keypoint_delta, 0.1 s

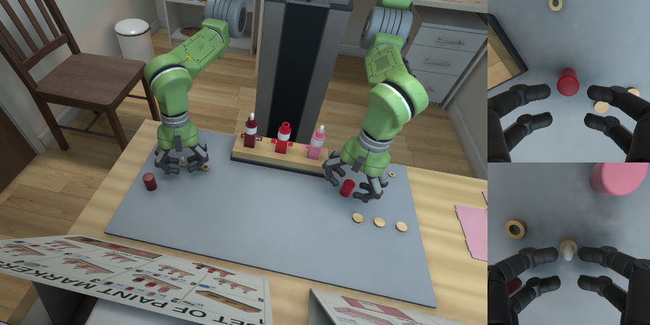R -131 566 465, 2 100 -9, 98 0 19, 20, tips 19 -18 130, 18 18 131, -18 18 130, -18 -18 130. L 272 532 393, 0 100 0, 77 0 -63, 37, tips 18 27 130, 18 -27 130, -18 -26 131, -18 26 130. Base. Camera 1326, 3 76 65, 100 -4 0

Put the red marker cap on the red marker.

R500500500505499502496499500t500500500i500500500m500500500r500500500 L499519500495499505507499495t500494500i500504500m500505500r500495500 B500500500
